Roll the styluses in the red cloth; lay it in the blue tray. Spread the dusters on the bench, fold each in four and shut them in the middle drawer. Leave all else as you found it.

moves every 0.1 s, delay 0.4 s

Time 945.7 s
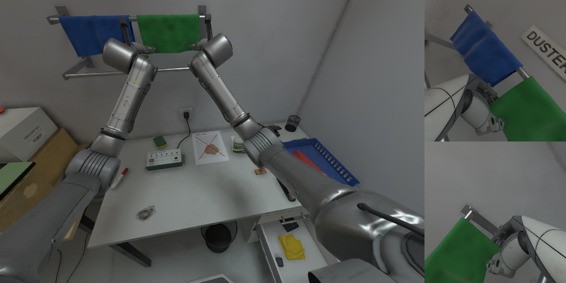C543 R482539441423516562564514575034t514526634i525576635m506576635r489576632e540588335 L434540434549516585587487452034t514474635i525424636m507424635r489424632e420586312 E489543

hold
hold
R501498498 L501498498
hold
R501498498
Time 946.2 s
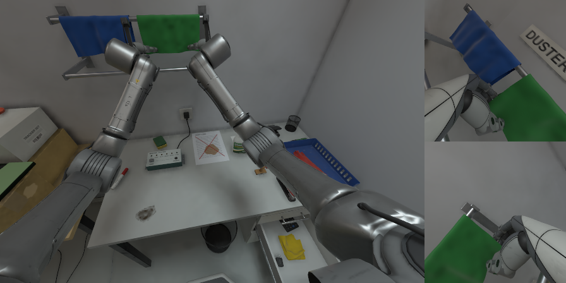C543 R481539440423516562564514576034t514526634i525576635m506576635r489576632e540587336 L435540434549516585587487452034t514474635i525424636m507424635r489424632e421586312 E489543

R501499498
hold
L500499498
Rt501503500i500497500m500497500r500496500 Lt501495500i500504500m500503501r500504500
Rt501505500i500496500m500496500r500494500 Lt501494500i500506500m500504501r500506500
Ri500495500m500496500r500494500 Lt501494500i500506500m500505500
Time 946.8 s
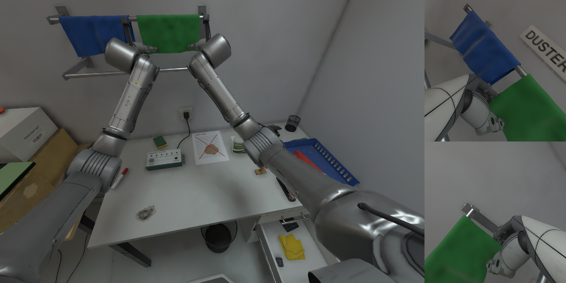C543 R481539440423516562564514576034t514526634i525576635m506576635r489576632e540587336 L435540434549516585587487452034t514474635i525424636m507424635r489424632e421586312 E489543

Rt501504500i500495500m500496500r500494500 Lt501495500i500506500m500506500r500506500
Rt501503500i500495500m500496500r500494500 Lt501495500i500506500m500506500r500506500
Rt501503500i500495500m500496500r500494500 Lt501495500i500506500m500505500r500506500
Rt501503500i500495500m500496500r500494500 Lt501495500i500506500m500506500r500506500
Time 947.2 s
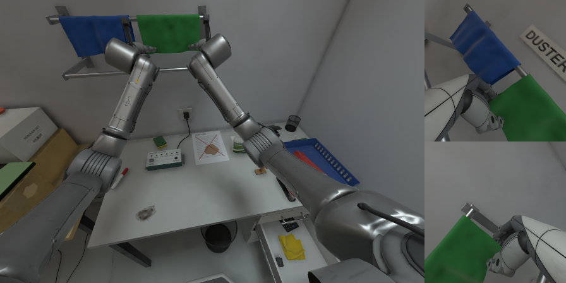C543 R481539440423516562564514576027t515529634i525572635m506573635r489572632e540587336 L435540434549516585587487452025t515469635i525429636m507427636r489428632e421586312 E489543

Rt501503500i500495500m500496500r500494500 Lt501495500i500506500m500506500r500506500
Rt501504500i500495500m500496500r500494500 Lt501495500i500506500m500506500r500506500
Ri500495500m500495500r500494500 Lt501495500i500507500m500506500r500506500
Rt501504500i500495500m500495500r500494499 Lt501495500i500507500m500506500r500506500
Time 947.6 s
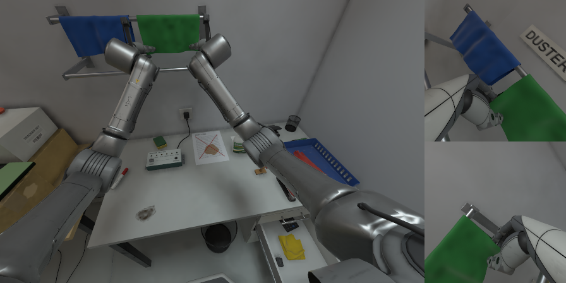C543 R481539440423516562564514576018t516533634i525566635m506568635r489564632e540587335 L435540434549516585587487452012t516463635i525436636m506434636r489435632e421586312 E489543

Rt501504500i500495500m500495500r500494499 Lt501495500i500507498m500506499r500506499
Ri500494500m500495500 Lt501493499m500507499r500505499
Rt501504500i500494499m500495500 Lt501491497i499505498m500504498
Rt501504500i500494498m500495500 Lt502479493i497511496m499507497
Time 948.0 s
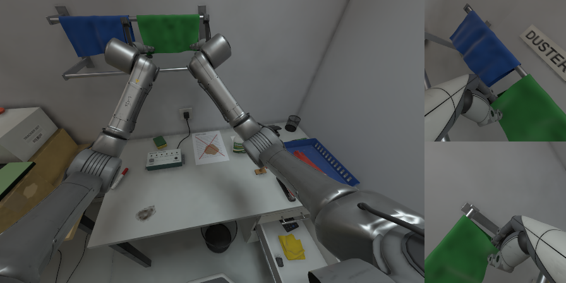C543 R481539440423516562564514576008t516537634i525560636m506562635r489557632e540587336 L435540434549516585587487452000t517458635i525443636m507441636r489443632e421586312 E489543

Rm500495500 Lt504469486i495517493m499510494
Rt501505500i499497499m500495500 Lt504466484i494519492m499511494
Rt501506500 Lt504467484
Rt501507498m500497498 Lt504467485
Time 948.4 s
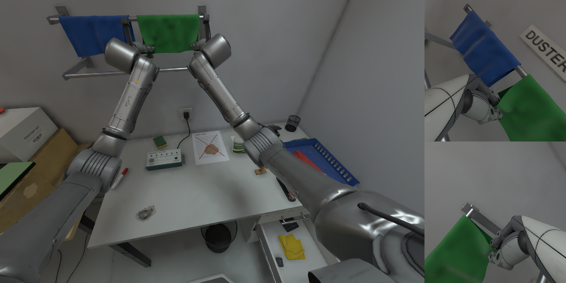C543 R481539440423516562564514576000t517541634i526554636m506556635r489552631e540587336 L435540434549516585587487452000t517458636i526445636m507444636r489449631e421586312 E489543

Rt502520493i497490496m499493496 Lt504467485
Rt504530487i495483493m499489494 Lt504467485
Rt504533485i494482492m499488494 Lt504467485
Rt504532485 Lt504467485
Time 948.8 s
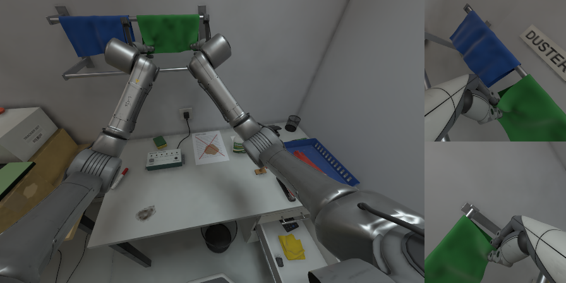C543 R481539440423516562564514576000t517541636i526554636m507554637r489552631e540587336 L435540434549516585587487452000t517456635i527446636m507444636r489449631e421586312 E489543

Rt504532485 Lt504467485
Rt504532485i493484492 Lt504467485
Rt504532485 Lt504467485
Rt504532485 Lt504467485
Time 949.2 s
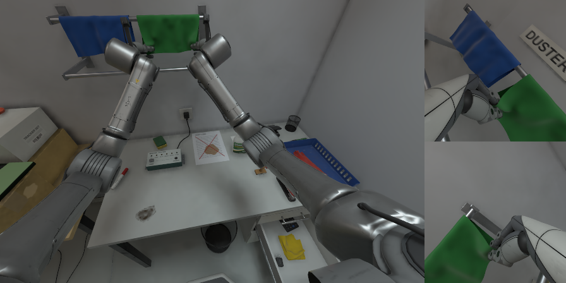C543 R481539440423516562564514576000t517543635i527553635m508553636r489552631e540587335 L435540434549516585587487452000t517456635i527446636m507444636r489449631e421586312 E489543

Rt504531485i494483492m497489494 Lt504467485
Rt504531485 Lt504467485
R502498493t504531485 L502497492t504467485
R503496484499500499500t504530486 L503495482t504467485
R505494476t504530486 L505494474499500500500t504467485
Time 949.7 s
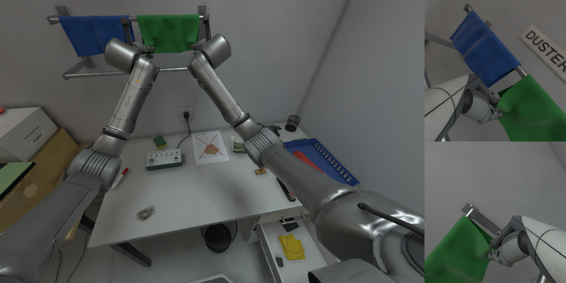C543 R481539440423516562564514576000t517544635i526553635m508553636r489552631e540587336 L435540434549516585587487452000t517456635i527445636m507444636r489449631e421586312 E489543

R505492473499500500500t504530486 L506493471t504467485
R505494474499500500500t504530486 L506492471499500499500t504467485
R505495475t504530486e505505498 L505493473498500499500t504467485e496506496
R504495475499499500500t504530486 L506493473t504467485
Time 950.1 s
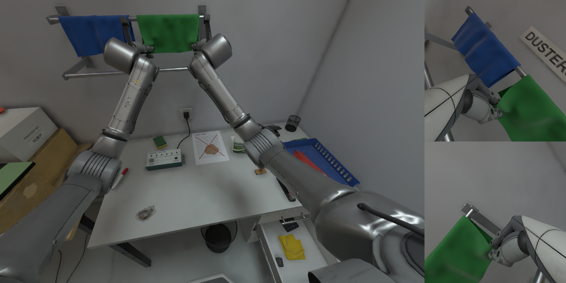C543 R482539437423517562564514575000t518544634i525554636m506551635r489552631e541588335 L435539430549516585587487452000t517456635i527445636m507444636r489449631e420588311 E489543

R505494475498499500500t504530486 L506493473t504467485
R504495479t504530486 L505494477499501500500t504467485
Rt504530486 Lt504467485
Rt504530486 L501498496t504467485
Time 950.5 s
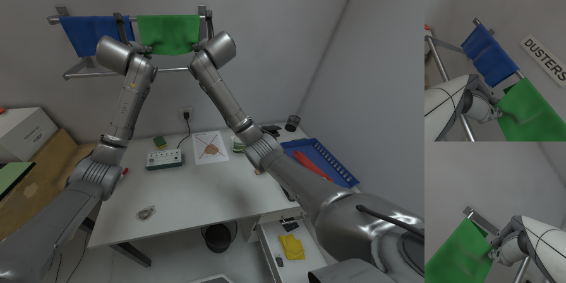C543 R484536428424517562564515575000t518545634i525554636m506551635r489552631e542592334 L437537420549517585587485453000t517456635i527445636m507444636r489449631e420592309 E489543

Rt504530486 Lt504467485
Rt504530486 Lt504467485
Rt504530486 Lt504467485
R501498497t504530486 Lt504467485
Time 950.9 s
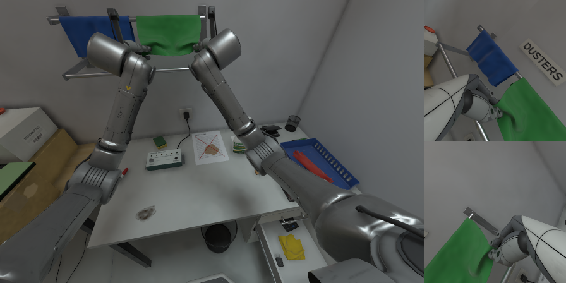C543 R485535420423518561564516575000t518545634i525554636m506551635r489552631e543594333 L439535411550518585587484453000t517456635i527445636m507444636r489449631e419594308 E489543

R500498497t504530486 Lt504467485
R500498498t504530486 L500498498t504467485
Rt504530486 Lt504467484
Rt504530486 Lt504467484
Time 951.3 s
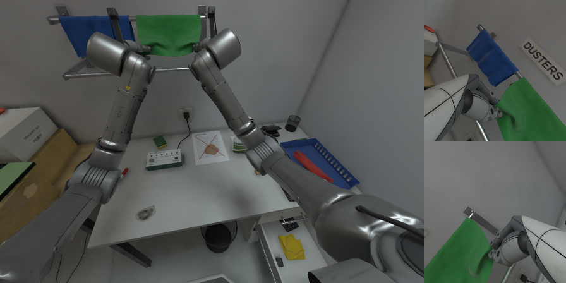C543 R485535420423519561564516575000t518545634i525554636m506551635r489552631e543594333 L439535411550518585587484453000t517456635i527445636m507444636r489449631e419594308 E489543

Rt504530486 Lt504467485
Rt504530486 Lt504467485
Rt504530486 Lt504467485
Rt504530486 Lt504467485
Rt504530486 Lt504467484
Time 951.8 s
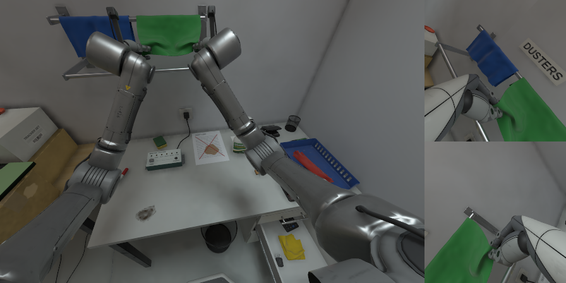C543 R485535420423519561564516575000t518545634i525554636m506551635r489552631e543594333 L439535411550518585587484453000t517456635i527445636m507444636r489449631e419594308 E489543

Rt504530486 Lt504467484
Rt504530486 Lt504467485
Rt504530486 Lt504467485
Rt504530486 Lt504467485
Rt504530486 Lt504467484
Rt504530486 Lt504467484
Rt504530486 Lt504467485
Rt504530486 Lt504467485
Rt504530486 Lt504467485
Rt504530486 Lt504467484
Rt504530486 Lt504467484
Rt504530486 Lt504467485
Rt504530486 Lt504467485
Rt504530486 Lt504467485
Rt504530486 Lt504467485
Rt504530486 Lt504467484
Rt504530486 Lt504467484
R502500490t504530486 L502500491t504467485
R505502478499500499500t504530486 L504502478499500500500t504467485
R507503469t504530486e504511495 L506503469498500500500t504467485e497512493
R507503466498500500500t504530486e504511494 L506503466t504467484e497512493
R507503467498500500500t504530486e503511494 L506503467498500500500t504467484e499511493
R506504468t504530486e501511494 L505505467t504467485e500511493
R505511474497500499500t504530486e501512493 L505510473497500499500t504467485
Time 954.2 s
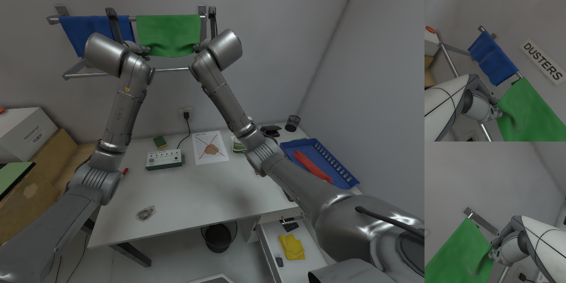C543 R486535416423519561564516575000t518545634i525554636m506551635r489552631e543595332 L439535408550519585587484453000t517456635i527445636m507444636r489449631e419595307 E489543

R503519482496500499500t504530486e502514491 L503519482496501499500t504467485
R502525488495500499500t504530486e508514491 L503525489495501499500t504467484
R502528491495500499500t504530486e512514492 L502528491495500499500t504467484
R503528491495500499500t504530486e516513493 L502527491495500499500t504467485e496515488
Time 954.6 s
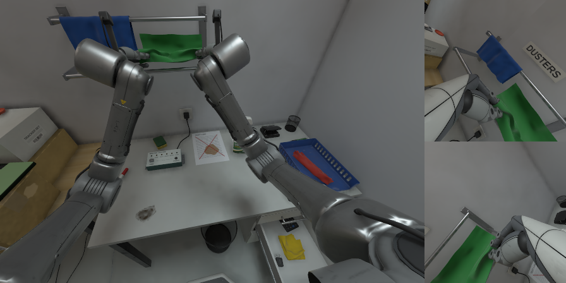C543 R489537404423520561564518575000t518545634i525554636m506551635r489552631e544600330 L442537395549520585587483453000t517456635i527445636m507444636r489449631e418600304 E489543

R502527491495499499500t504530486e514512492 L502527491495500499500t504467485e492513488
R502526490495499499500t504530486e510513491 L501527491495500500500t504467485e494513487
R502528490495500498500t504530486e506515489 L502528490495500500500t504467485e493513487
R502527491495500499500t504530486e504515488 L502528491495500499500t504467484e492512487
